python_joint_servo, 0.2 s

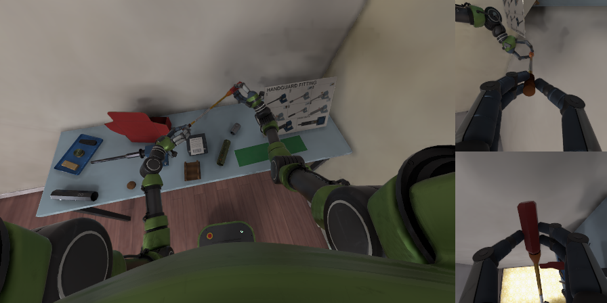R joints 6 28 46 143 -69 46, 785 -138 337, 78 62 -3, -2 -3 -100, 19, tips 0 -18 144, 12 17 146, -12 18 146. L joints 8 -11 106 55 -27 -129, 582 130 318, 62 -79 4, 75 57 -33, 8, tips 0 14 145, 12 -11 147, -12 -12 146. Torso joints 835. Base. Camera 98 -8 961, 47 -6 -88, -12 -99 0
right.servo_j([0.109, 0.495, 0.799, 2.502, -1.202, 0.809])
right.gripper.move(0.019)
right.move_thumb(0.000, -0.018, 0.144)
right.move_index(0.012, 0.017, 0.146)
right.move_middle(-0.012, 0.018, 0.146)
left.servo_j([0.144, -0.187, 1.845, 0.959, -0.470, -2.260])
left.gripper.move(0.008)
left.move_thumb(0.000, 0.014, 0.145)
left.move_index(0.012, -0.011, 0.147)
left.move_middle(-0.012, -0.012, 0.146)
torso.move(0.835)
base.move(0.000, 0.000, 0.000)

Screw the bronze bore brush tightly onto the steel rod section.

right.servo_j([0.107, 0.491, 0.805, 2.505, -1.197, 0.814])
right.gripper.move(0.004)
right.move_thumb(0.000, 0.009, 0.132)
right.move_index(0.012, -0.005, 0.136)
right.move_middle(-0.012, -0.009, 0.132)
left.servo_j([0.164, -0.159, 1.882, 0.730, -0.741, -1.754])
left.gripper.move(0.018)
left.move_thumb(0.000, 0.019, 0.145)
left.move_index(0.012, -0.018, 0.147)
left.move_middle(-0.012, -0.018, 0.146)
